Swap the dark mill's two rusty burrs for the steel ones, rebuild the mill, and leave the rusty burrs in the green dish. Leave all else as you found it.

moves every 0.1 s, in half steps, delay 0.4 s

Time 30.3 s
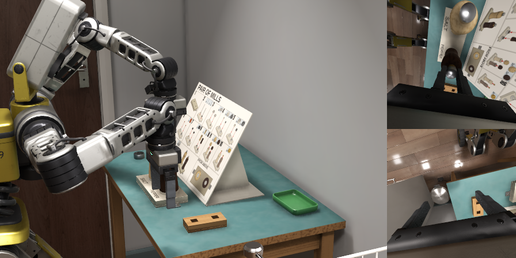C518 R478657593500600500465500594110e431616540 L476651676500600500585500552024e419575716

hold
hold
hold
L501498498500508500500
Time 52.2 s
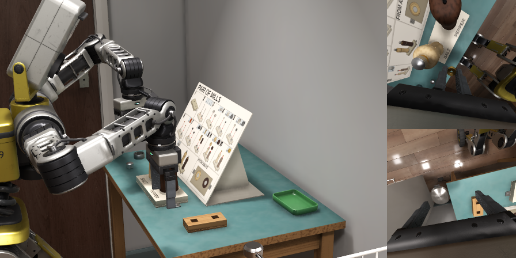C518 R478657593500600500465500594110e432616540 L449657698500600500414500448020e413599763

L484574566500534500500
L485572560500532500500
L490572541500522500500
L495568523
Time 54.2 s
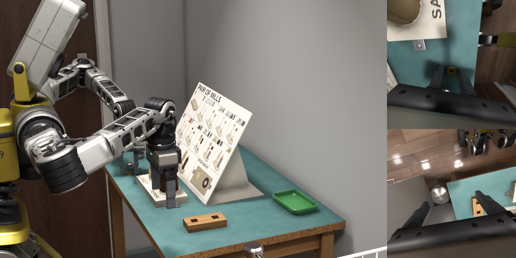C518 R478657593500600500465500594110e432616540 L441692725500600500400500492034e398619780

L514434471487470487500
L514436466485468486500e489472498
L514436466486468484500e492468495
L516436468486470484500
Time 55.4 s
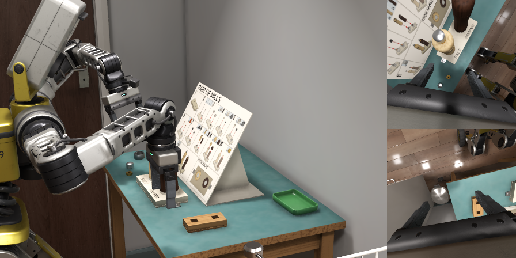C518 R478657593500600500465500594110e432616540 L449648708534593485425517436081e393601777

L517476463486470484500e516470475
L518488461486468484500
L520500458486468484500
L519514455485470486500
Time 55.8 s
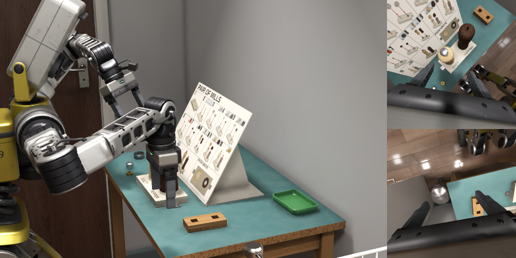C518 R478657593500600500465500594110e432616540 L452638700547587485444516418081e394594773

L520524454485470486500
L520534454486468484500
L520540454486468484500
L520544454486468484500
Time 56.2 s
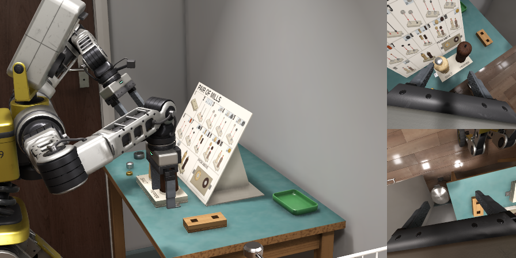C518 R478657593500600500465500594110e432616540 L456638691560579489467512406081e401588765

L524544459485470486500
L534546469490478489500e552512438
L542550482494488494500e541522458
L550550492
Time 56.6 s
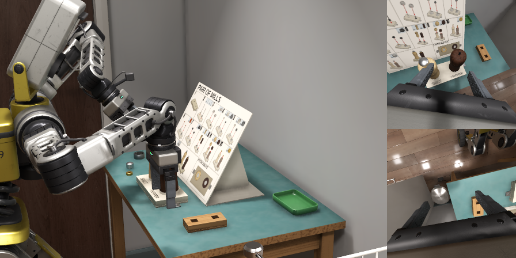C518 R478657593500600500465500594110e432616540 L461646681570571497491505401081e414585751

L553550499
L548546503500500500500
L539536502
L521520501
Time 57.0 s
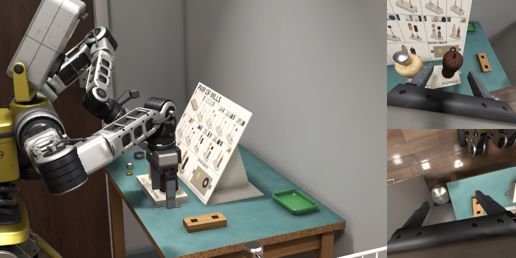C518 R478657593500600500465500594110e432616540 L468655676574567502502500400081e423588741

L507506500
hold
hold
L499500502500500500465
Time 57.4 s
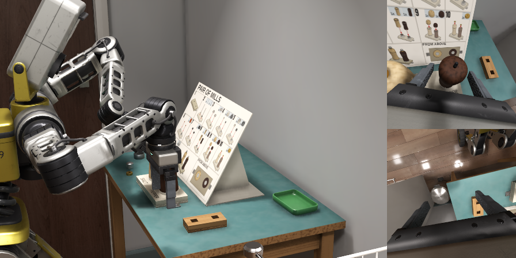C518 R478657593500600500465500594110e432616540 L478664676574567502502500400081e429596740

hold
hold
L500500500
L500496500
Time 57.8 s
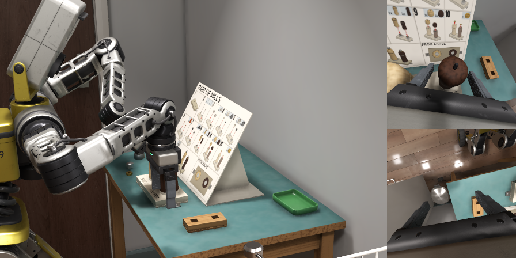C518 R478657593500600500465500594110e432616540 L478664676574567502502500400079e429596740

L500482500e491484499
L501464498
L501440498
L500422500
L499416502e467458510
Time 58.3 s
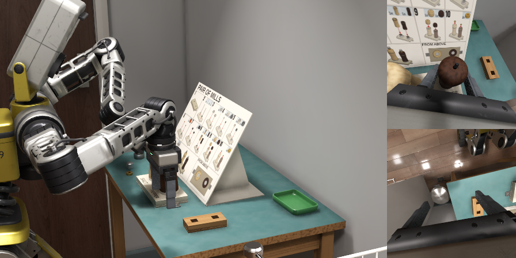C518 R478657593500600500465500594110e432616540 L478664676574567502502500400057e428595740

L500416500e467460507
L501414498e470466507
L500414500e471470505
L500414500e472472503
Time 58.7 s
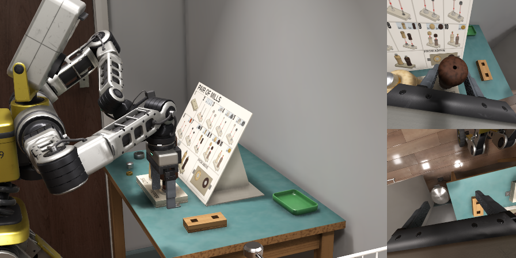C518 R478657593500600500465500594110e432616540 L478650676574567502502500400057e422587742

L501416503e473478504
L506426516500504500500e475486517
L511440535500508500500
L515466565500516500500
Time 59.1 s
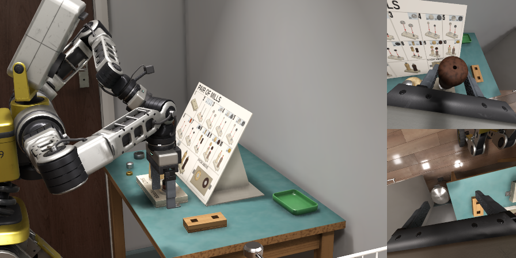C518 R478657593500600500465500594110e432616540 L478631676574567502502500400057e416580743

L518492587500524500500
L508504603498526499500
L493504603498526499500
L478512597500528500500
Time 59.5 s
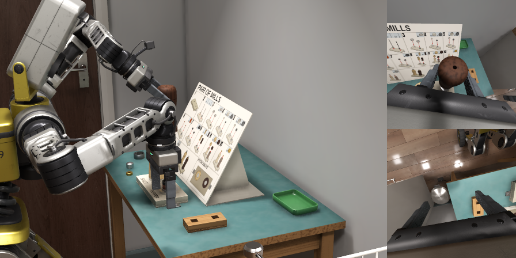C518 R478657593500600500465500594110e432616540 L480617682574567498498500400057e410581751

L469524592503528499500e420564572
L464546582501528498500e421568561
L462568566500530500500e424574551
L463584550502530501500e433570538
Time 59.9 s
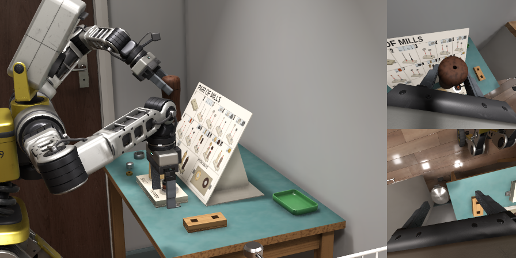C518 R478657593500600500465500594110e432616540 L480617703572567483478499402057e397595773

L465592539502528501500e441564526
L466596535500528500500e443558518
L466596535500526500500
L464596534500526500500
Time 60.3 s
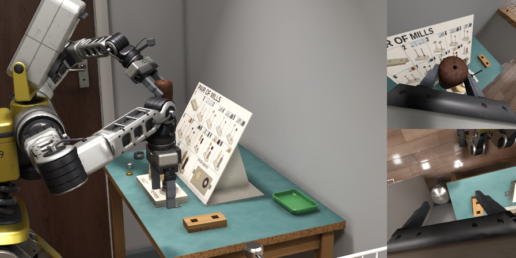C518 R478657593500600500465500594110e432616540 L473629720567567468457500410057e380610784

L467596533502526501500
L478590524502518501500
L487580513500510500500
L494558506
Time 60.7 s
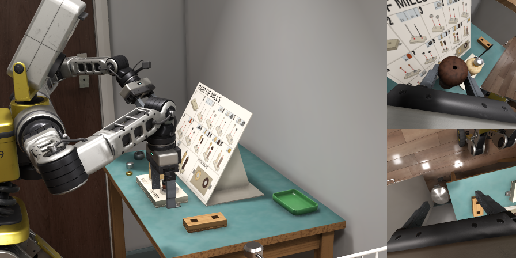C518 R478657593500600500465500594110e432616540 L465650728559567455440500420057e368622787

L499536502
L500518500
hold
hold
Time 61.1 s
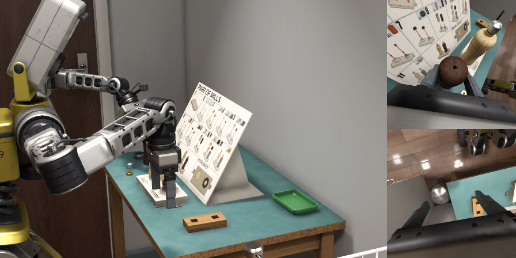C518 R478657593500600500465500594110e432616540 L461669732554567448431500428057e364627787

L500500500502500501519
hold
L500500500500500500500
hold
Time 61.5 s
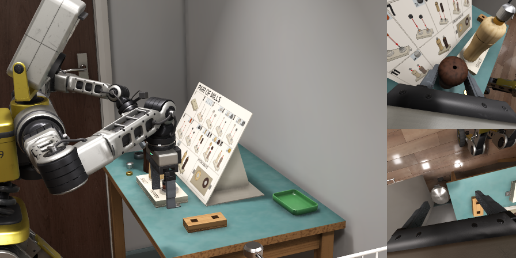C518 R478657593500600500465500594110e432616540 L461672732554567449431500428057e364628787

L493490507
L477472521
L464452534500500500480
L455436540
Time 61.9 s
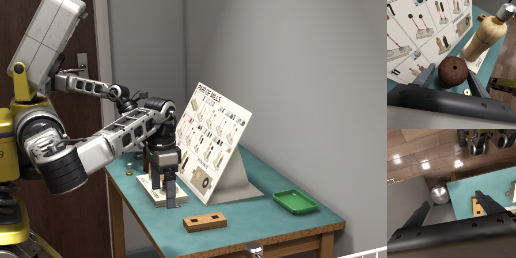C518 R478657593500600500465500594110e432616540 L461672732554567449431500428076e364628787

L463420528500496500500
L483408501500488500500
L502402478499482502500
L512400467499480502500
